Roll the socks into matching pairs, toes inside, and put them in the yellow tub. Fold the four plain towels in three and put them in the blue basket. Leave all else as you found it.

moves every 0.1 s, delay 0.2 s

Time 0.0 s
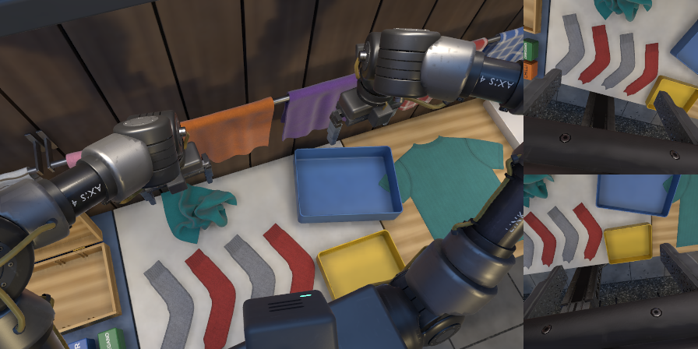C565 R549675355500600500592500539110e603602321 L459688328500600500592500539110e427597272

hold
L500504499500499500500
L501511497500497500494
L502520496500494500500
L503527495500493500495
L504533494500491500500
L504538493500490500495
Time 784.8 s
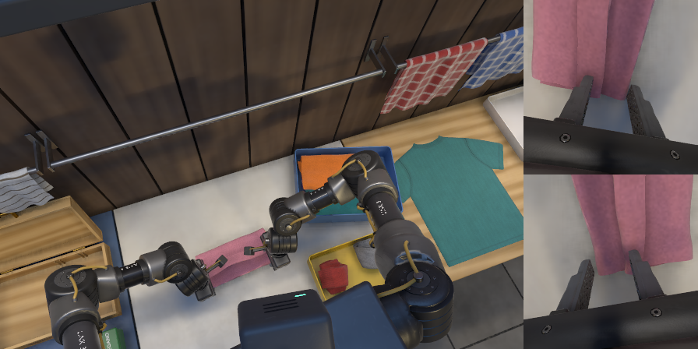C565 R507817322487599501461494592042e566723351 L459818302509599510540506408042e398721280

R505499488498500498500 L505498488497500500500
R505499488 L506499489
R504499490499500499500e496499500 L505499491498500499497
R503499493e498498501 L503499493
R501499497 L501499496499500500500
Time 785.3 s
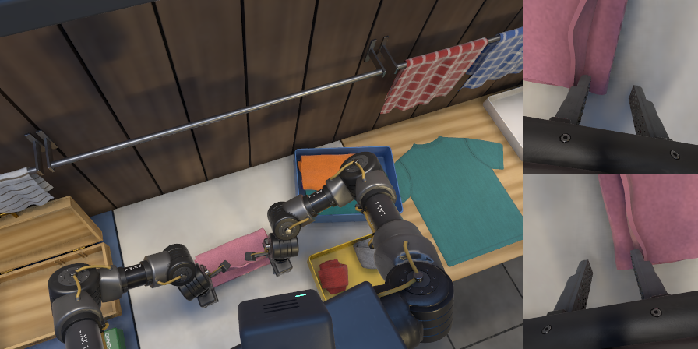C565 R510817316490599497460499592046e564723350 L462817296509599505540501408047e400722281

hold
R500500499499500500503
R500500500499500500503
R500500500500500500503
R500500500500500500495
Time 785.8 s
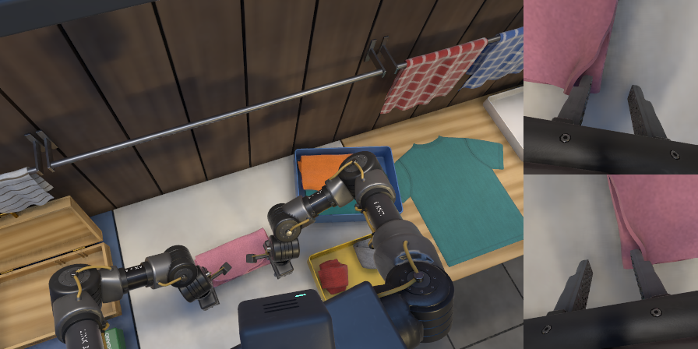C565 R510817314490599496461500592049e564723351 L462817295510599504540500408044e400722281

hold
hold
hold
R500496501502500500503 L500496501501500501503
R500492502503500500508 L500492502502500502508
R499490502504500500500 L500490502503500502500
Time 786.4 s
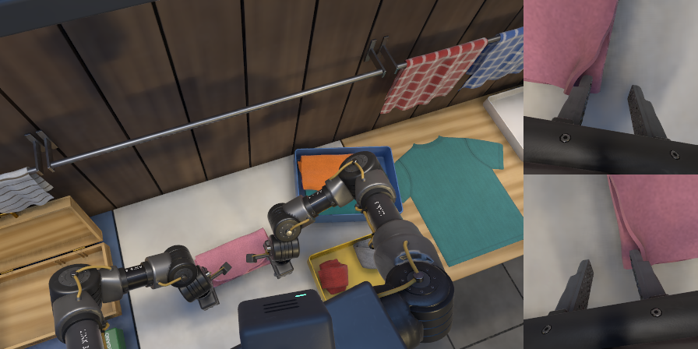C565 R510817315490599496461500592044e564723351 L462817295510599504540500408044e400722281

R498492503504500500505 L499492503503500502506
R496496507504500501500 L497496508504500503500
R494500513504500501505 L495500513504500503504
R494503516504500501500 L494503515504500502500
R494505515503500501500 L494505515503500501500
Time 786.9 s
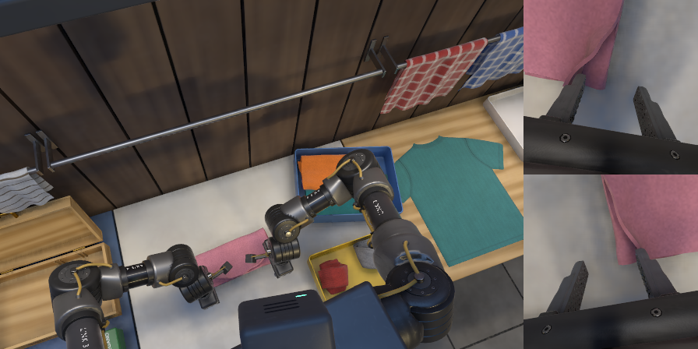C565 R509813316490599502460494592057e562722351 L461813296506599509539506408058e400720283

R496507509502500501500 L495508510
R498510504 L498510504
R500511501 L499511501
R500510500 L500510500500500500504
R501506498 L501506498
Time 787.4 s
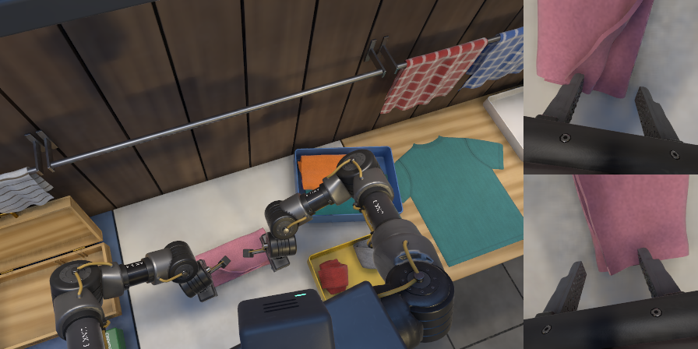C565 R507816322488599506461490591062e562722351 L459817302504599513539510409062e401721282

R502503495 L503503494
R504501490 L504501490
R505500487500500500503 L505500487500500500495e501502500
R506500485 L506500485
R506500485 L507500485500500500495
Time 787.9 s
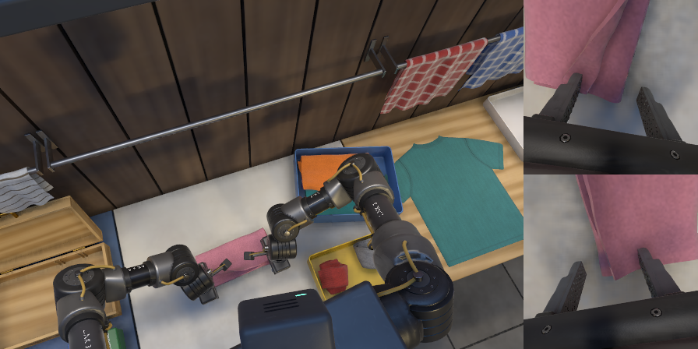C565 R508819319488599506461490591062e563725349 L460819300504599513539510409066e401724281

R506500488 L506500487
R504500490500500500503 L504500491
R503500495500500500503 L502500495
R501500498500500500503
R500500500500500500495
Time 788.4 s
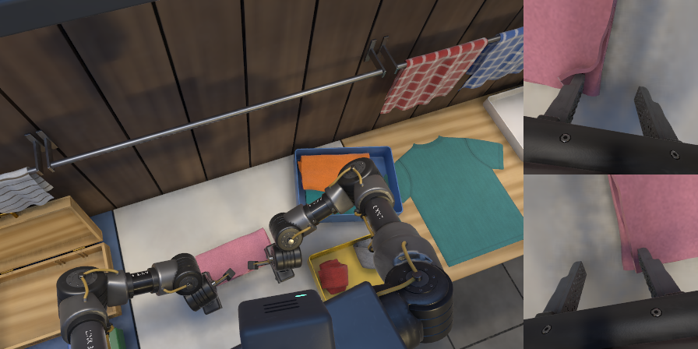C565 R510819314488599506461489591062e564727348 L463819294504599513539510409060e402725280

hold
hold
hold
hold
L501490499500500500504
L501481498
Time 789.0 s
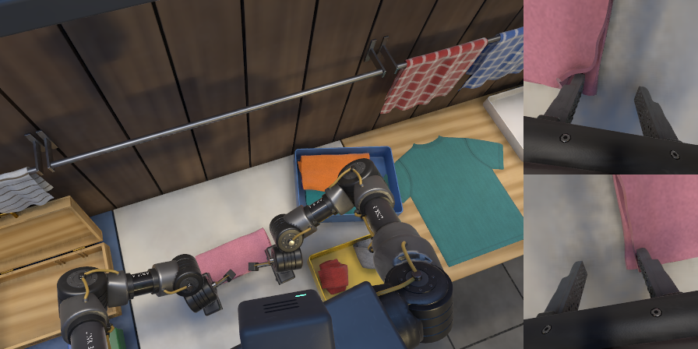C565 R511819313488599506461490591060e564727348 L463819293504599513539510409060e402725280

L501476497499500499500
L500478498498500499504
L497485508
L494494518499500500504
L493499524498500500500e499489507
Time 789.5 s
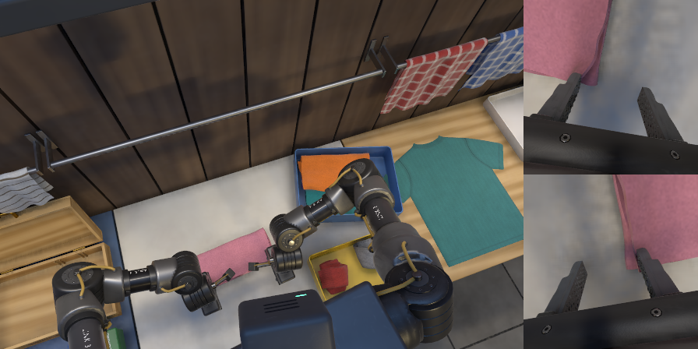C565 R511819313488599506461490591060e564727348 L463810293505599512539509409068e401720283

L492502525e499490506
L495509518
L497517509
L499522503
L500523501
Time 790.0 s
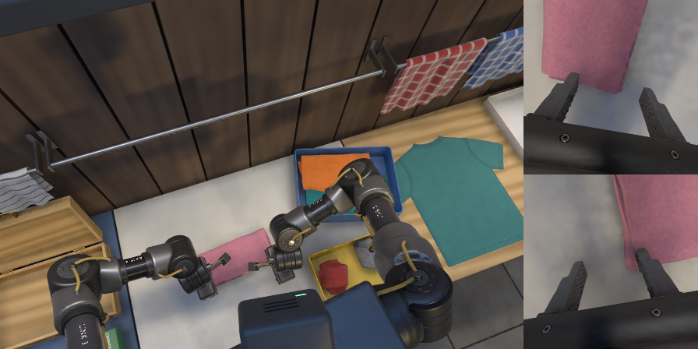C565 R511819313488599506461490591060e564727348 L460811303505599510539507408072e401718285

L500515497
L501507493501500500495
L502501489
L503501485502500500495
L503500482
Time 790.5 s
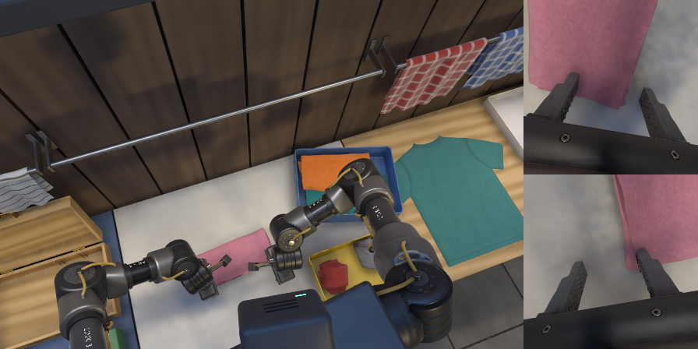C565 R511819313488599506461490591060e564727348 L460820302505599510539507408067e402723282

L503500481501500501500
L503500485501500501500
L502501489e500502499
L501500493
L500500497500500500503
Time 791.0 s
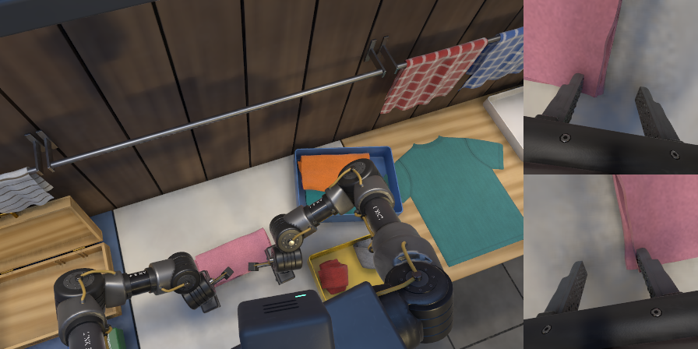C565 R511819313488599506461490591060e564727348 L462820294504599513539510409062e401726279

hold
L500500500
L500500500500500500495
hold
L500500500
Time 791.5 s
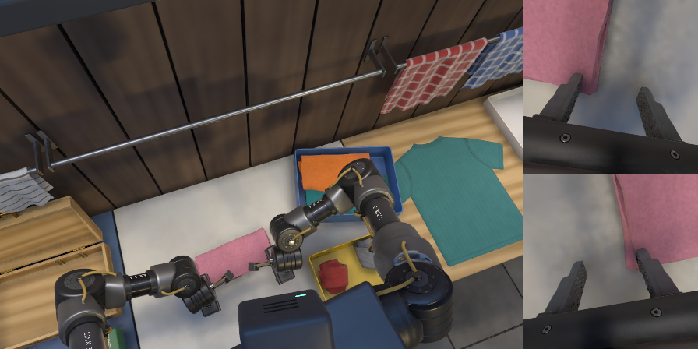C565 R511819313488599506461490591060e564727348 L462820293504599513539510409065e401726279

hold
hold
R499496501e496495503 L500496501
R499493502500500499503 L501492502500500501500
R498492504 L501491503
R497493505501500499500 L501492504500500502503
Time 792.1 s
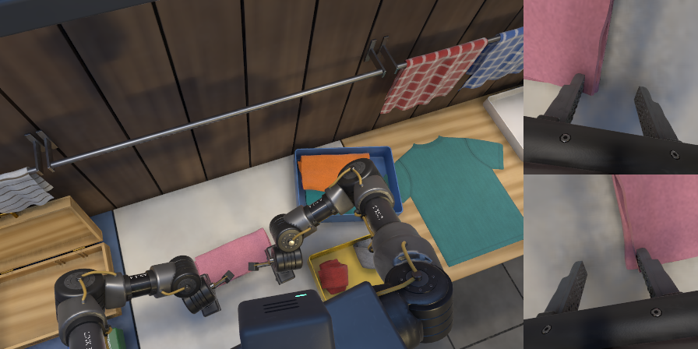C565 R510818314488599506461489591060e563726349 L462819293504599513539510409060e401725280

R495496509502500499494 L499495508
R493499512502500498500 L498499512500500502497
R493502514 L497502513500499502500
R492502513501500499500 L497502512500499502500
R495501509 L498501508500500502500
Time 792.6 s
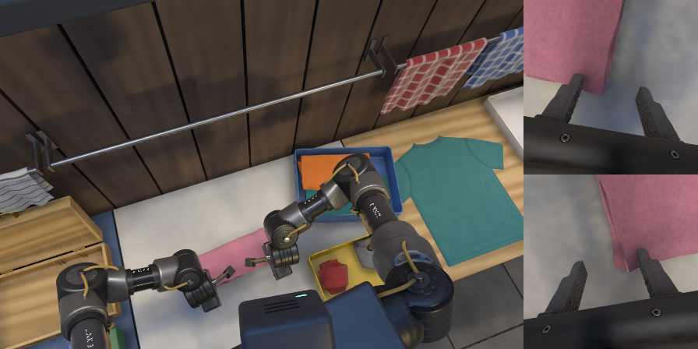C565 R509816317490599508460489591057e560724350 L462816296502599513539511409059e403723282

R498500504501500500500
hold
hold
hold
hold
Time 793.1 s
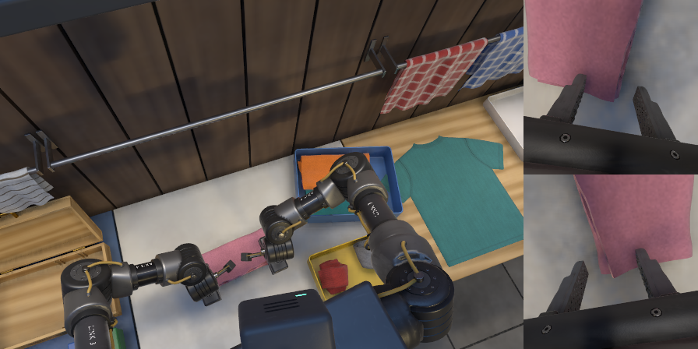C565 R507817321491599509460488591057e558723350 L461817300499599513539512409057e405723284

R500505500500500500503 L500505500
R501510499 L500510500
R501512499 L500513500
R501511500501500500496 L500511500501500500500
R500507500 L500507499
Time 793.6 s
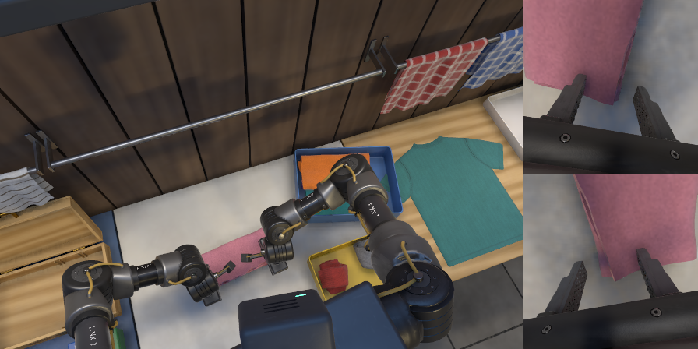C565 R507820321491599509460488591060e559725349 L461820300499599513539512409057e405724283

R500503500500500500491 L499503500501500500495
R499500500500500500500 L499501501
R499500502501500501491 L499500502501500500490
R499500503502500501500 L499500503502500501500
R499500504503500501490 L498500504503500501490
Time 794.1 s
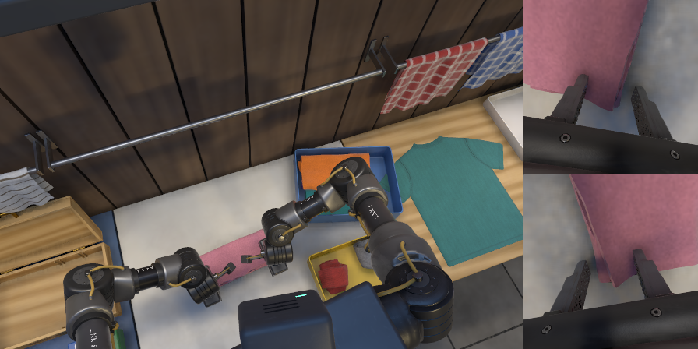C565 R506821321491599511460486591043e559726348 L461822300499599514539514409044e405725282

R498500505504500501500 L498500505503500501500
R497501505503500502492 L498501506503500501490
R497500505503500502500 L498501506503500502490
R498500505504500502494 L498500505504500502495
R499500505504500501500 L498500505504500502500
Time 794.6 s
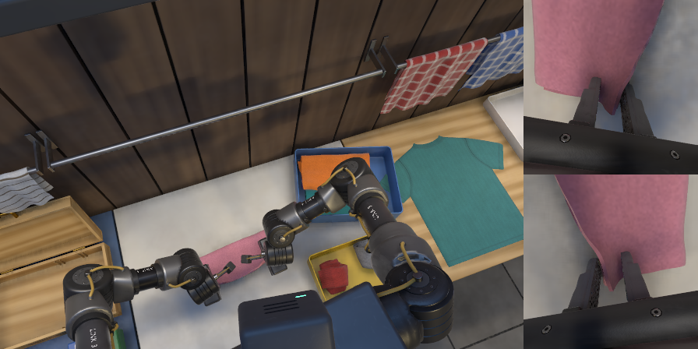C565 R505821323488598516461480590025e560726348 L460822302497598520539519410024e405726282

R499500505504501501492 L497500504503500502490e501499502
R498500504503500501500 L497500504503500501490e501498503
R499500503502500501493 L498500503502500501494e500498502
R499500503 L498500503
R500500503 L498500502
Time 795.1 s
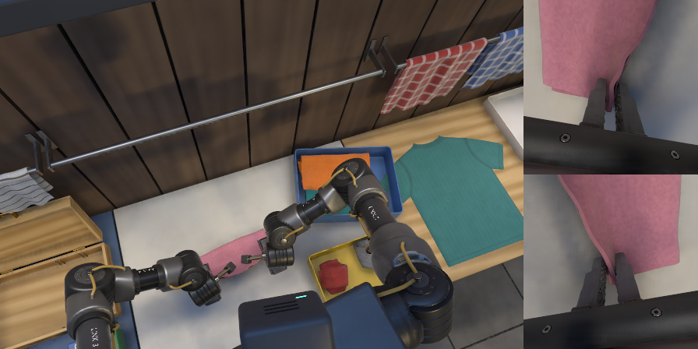C565 R505821325486597521461475589009e560727348 L459821304494597525538525411009e406725282

R500500502 L499500502
R500499501 L499500501
L499500501
hold
hold
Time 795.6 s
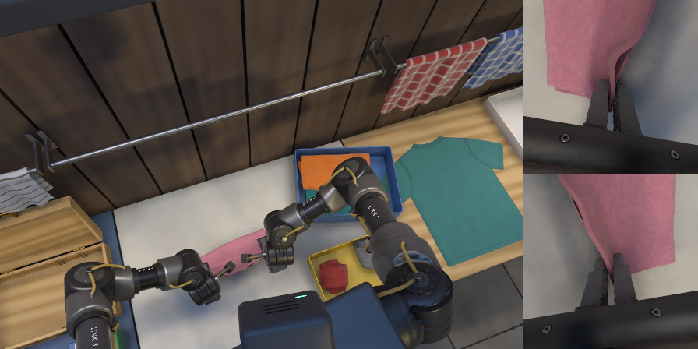C565 R504820326486597522462474589008e560726348 L459820305494597525538525411008e406725283

hold
R500492501500500501500e499494504 L499493501501500500500
R500483502 L498484502501500499500
R499475503500500501500 L498475503501500498500
R498471503499499501500 L498470504
R497468506499499502500 L498468506500500498500
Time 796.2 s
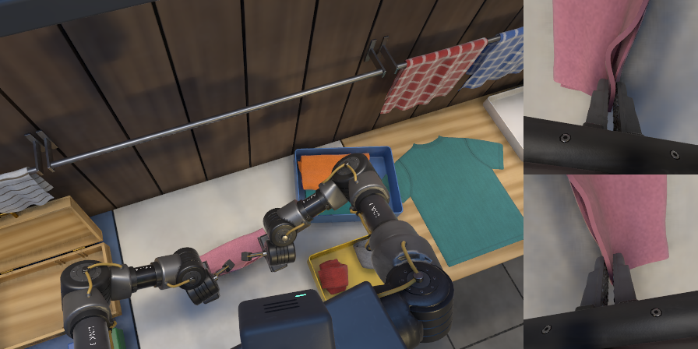C565 R504816326485596522462474589008e560724350 L458816305495596526538526411008e404723283

R497468508 L496468508500501498500e492477509
R495467511499500501500 L495467511500501498500
R494467513498500501500e497473513 L494467514
R495472512498500501500e500475512 L495472513500500499500
R496478510 L496479510500500499500
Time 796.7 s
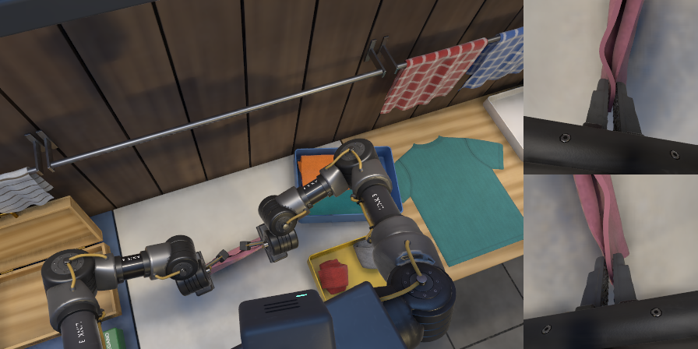C565 R503800330482596520462475589008e559715355 L456800309499596527538525411008e399713287

R498488506 L498488505
L499495502
hold
hold
hold
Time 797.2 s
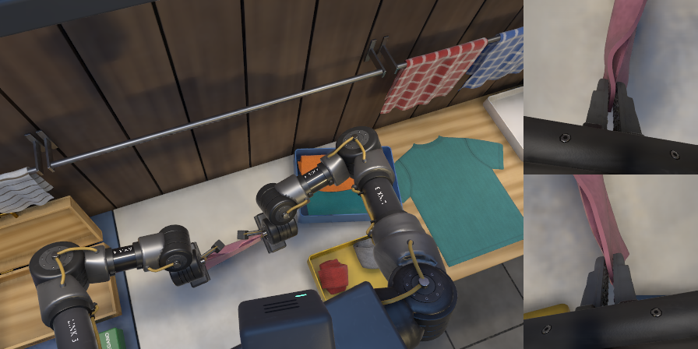C565 R501792333481597518462476589008e559707359 L455792313500596526538524411008e397706289

hold
hold
hold
hold
hold
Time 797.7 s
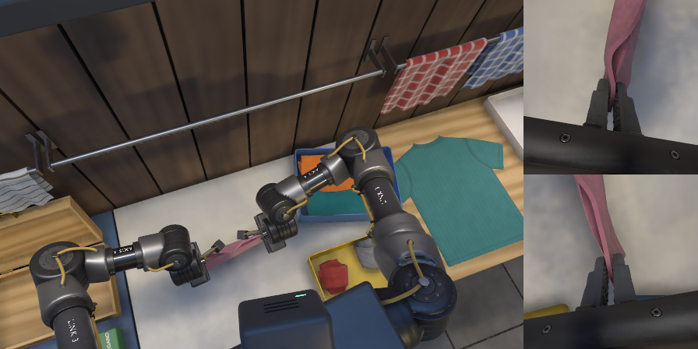C565 R501792333481597518462476589008e559707359 L455792313500596526538524411008e397706289

hold
hold
hold
hold
hold
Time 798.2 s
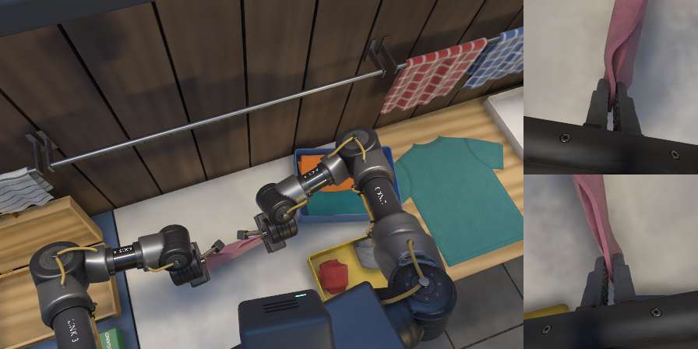C565 R501792333481597518462476589008e559707359 L455792313500596526538524411008e397706289

hold
hold
hold
hold
hold
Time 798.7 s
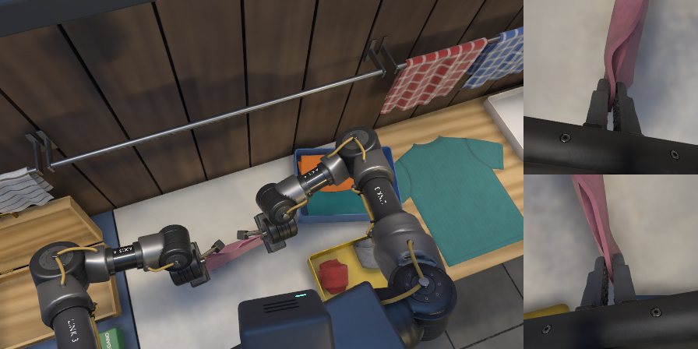C565 R501792333481597518462476589008e559707359 L455792313500596526538524411008e397706289

hold
hold
hold
hold
hold
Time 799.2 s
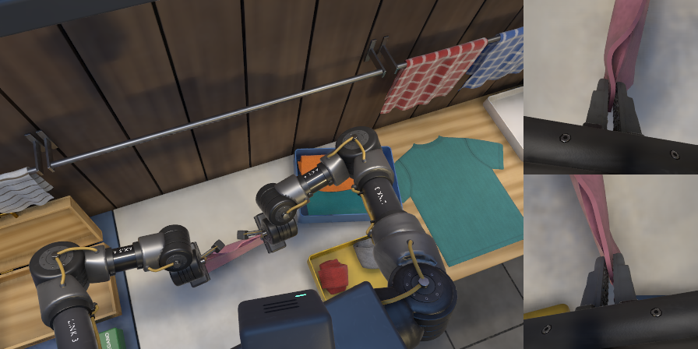C565 R501792333481597518462476589008e559707359 L455792313500596526538524411008e397706289

hold
hold
hold
hold
R499493506500499500500 L500494504500499499500
